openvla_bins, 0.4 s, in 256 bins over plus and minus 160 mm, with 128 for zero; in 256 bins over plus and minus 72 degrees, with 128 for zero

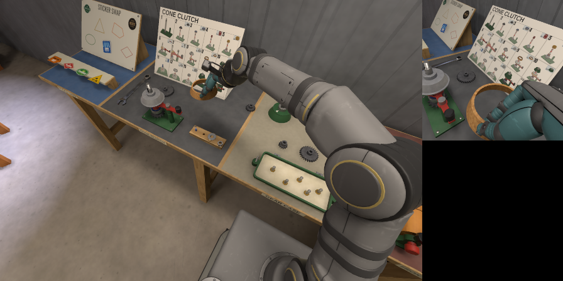R -26 -150 602, -55 57 61, 1 -72 69, 0, tips 16 34 105, 14 44 106, 5 37 53. Base. Camera 1459, 0 -55 -83

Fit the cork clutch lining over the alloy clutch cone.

128 128 128 128 128 128 0 126 128 128 128 128 128 128 128 128 115 178 128
